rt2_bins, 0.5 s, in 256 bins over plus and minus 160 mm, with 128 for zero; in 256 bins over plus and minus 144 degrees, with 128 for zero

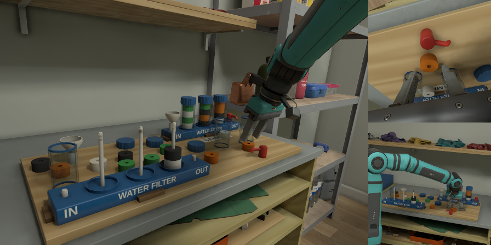R 498 -431 64, 37 -3 -93, 9 100 0, 47. Camera 144 185 267, 70 -67 -25, -68 -73 5

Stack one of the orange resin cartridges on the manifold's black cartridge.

0 128 128 110 128 128 128 147
